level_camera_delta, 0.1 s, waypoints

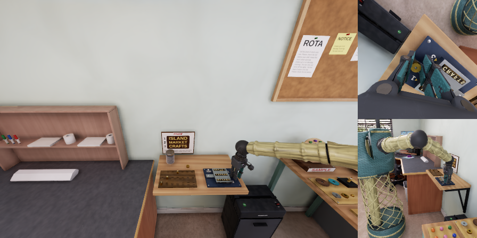R 390 687 589, 0 100 -1, -93 -1 -37, 23. Base. Camera 729, 0 41 91, 100 0 0

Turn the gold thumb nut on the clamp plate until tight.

R497501498500534499477 B500500500
